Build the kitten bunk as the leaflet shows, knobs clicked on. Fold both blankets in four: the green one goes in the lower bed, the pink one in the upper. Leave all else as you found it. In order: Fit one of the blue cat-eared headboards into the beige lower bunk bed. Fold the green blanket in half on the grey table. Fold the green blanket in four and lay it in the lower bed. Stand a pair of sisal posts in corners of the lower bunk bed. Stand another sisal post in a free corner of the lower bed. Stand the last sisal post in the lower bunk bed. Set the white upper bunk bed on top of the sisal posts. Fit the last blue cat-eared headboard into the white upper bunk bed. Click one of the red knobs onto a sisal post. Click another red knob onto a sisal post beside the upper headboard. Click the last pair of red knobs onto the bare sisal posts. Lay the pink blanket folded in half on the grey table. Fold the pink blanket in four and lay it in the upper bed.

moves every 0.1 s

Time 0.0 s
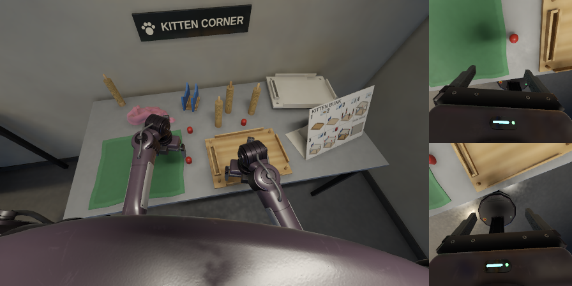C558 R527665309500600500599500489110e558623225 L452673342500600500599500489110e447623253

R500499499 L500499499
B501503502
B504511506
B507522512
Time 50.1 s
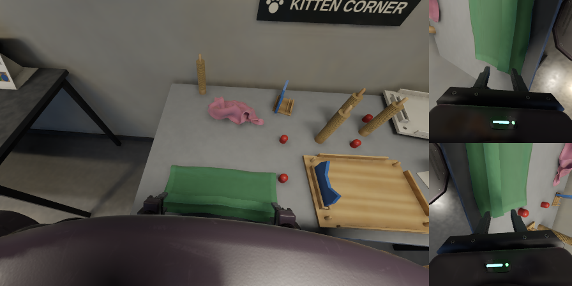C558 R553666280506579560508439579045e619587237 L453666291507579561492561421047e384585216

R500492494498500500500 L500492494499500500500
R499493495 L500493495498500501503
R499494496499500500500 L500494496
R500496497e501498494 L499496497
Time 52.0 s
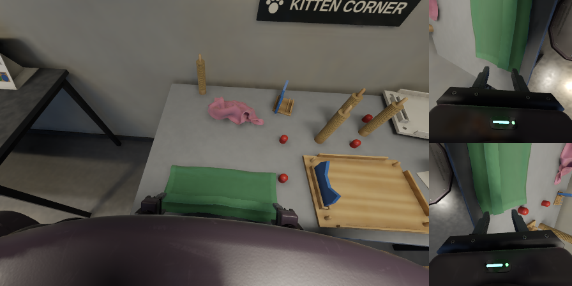C558 R553663279507582557510442581049e620586235 L453663289506581558494558419050e384583216

R498499504498506503508 L503500503497495498507
R498499505496507504500 L503499505496493497500
R497499506495508505505 L504499506495491496506
R497499508495510505500 L505499507494490496500
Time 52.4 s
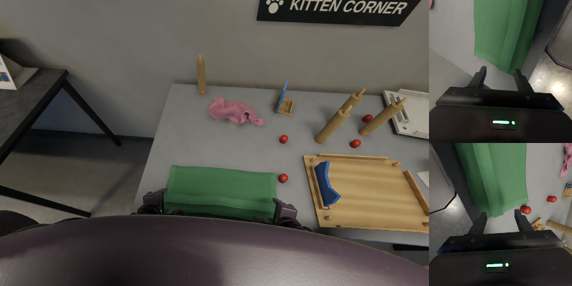C558 R552663282508585552524448582062e621585236 L455663292503585553507552415062e387587215

R496499508495510505506 L505499507493490496506
R496498508495510506500 L505498507494490496500
R496498507495509506500 L504498506495491496500
R496498505495508505506 L504499505495491496506
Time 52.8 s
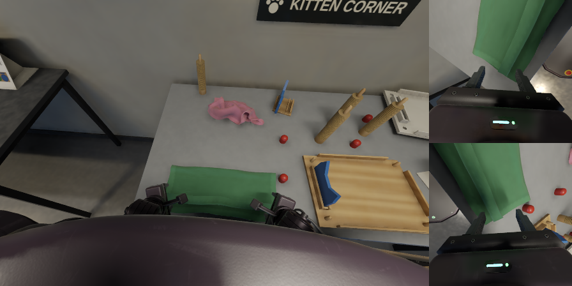C558 R550662286507590544540457581073e623581234 L457662295501589545522543413074e392594214

R497499504496508504500 L504499505495492496500
R497499503497507504500e495509479 L503499505496493497500
R497499504497506504505e488517477 L503499504496493497505
R496499506496507504500e479530471 L504499504495493497500
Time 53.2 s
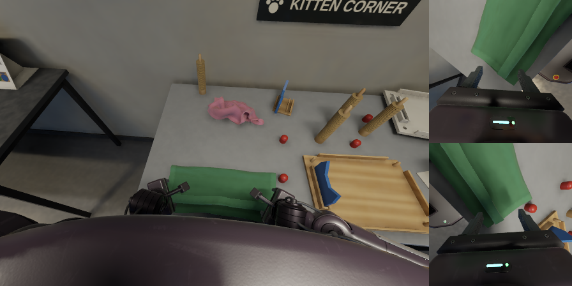C558 R548662288506592538551464578079e621585225 L459662297501592538534535413079e399599212

R497498507496509504500e465542465 L504498505495492496500
R499498507495509504506e451549461 L505498506495491496506
R500499506495509504500e438548463 L505499505495491496500
R499499506495510504500e427544469 L504499506495491496500
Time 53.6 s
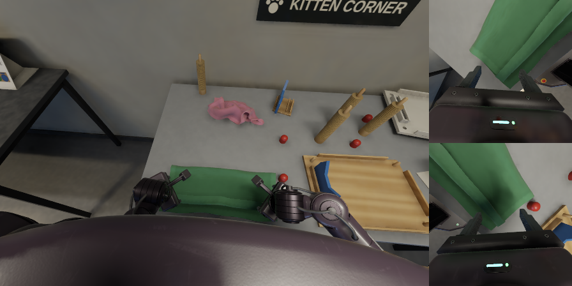C558 R548661291504595531564474572085e600604210 L461661300502595531548526416085e409606211

R498500507496511504504e419537478 L505500506495489497504
R496501507495512504500e421528487 L506501506495488497500
R494502506495513503503e435517497 L505503505495487497503
R492502505496514503500e458510504 L507503503495486497500
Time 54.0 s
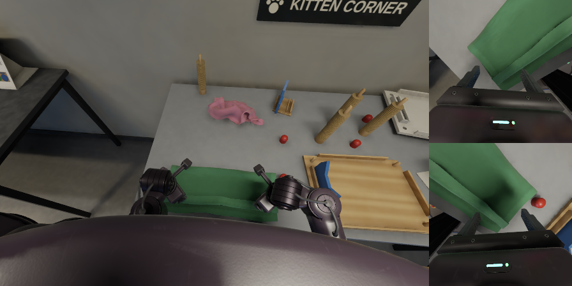C558 R546662294504597523579483560092e567616203 L464662303501597523564517425092e413611217

R493504505496514503503 L508504502495486498503
R494504504496514502500 L508504502496486499500
R493504504497514502503 L507504502496486499503
R493504503497514502500 L507505502496486498500
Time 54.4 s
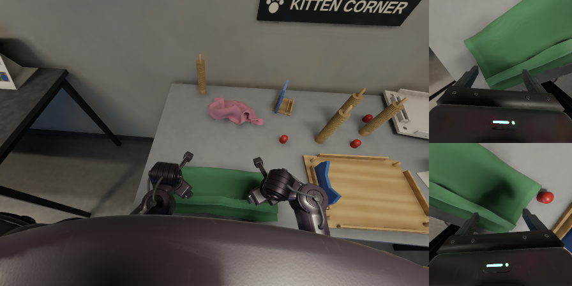C558 R543665296504599516590489542098e557619206 L467664304499599517580511440098e413614226

R493504503497514502503 L508505501496486498503
R493505503496515502500 L508504501496486498500
R493505504496515502500 L508504502496486498500
R493504504497514503500 L508505502495486499500
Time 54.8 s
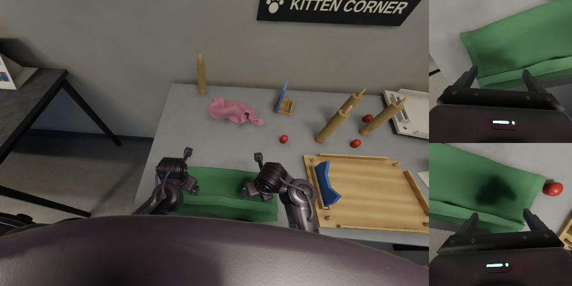C558 R540667298504600509598494521101e553620210 L471667305499600510591505459101e417617231

R495503502498510502500 L506503501496489499500
R498501501499505501500 L503501500e508502496
R500500499500501500503 L500500499500499500503e507500488
R500499498500500500500 Le506500489
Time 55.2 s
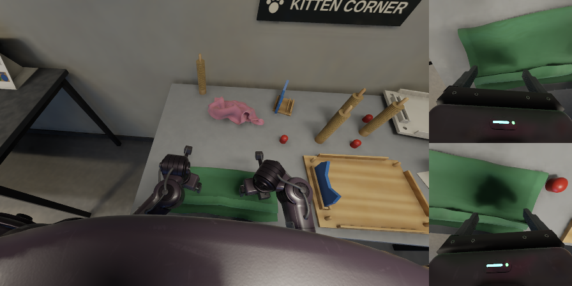C558 R539668298503600507599496514101e551620211 L472668305499600507594504466101e420618231

R500500499500501500505 L501499499500499500505e507500491
R497502501498506501500 L504501501499495499500e510502496
R495503503497510502500 L506503502498490499500e511504502
R496502502498507501500 L504503501498492499500e509503501
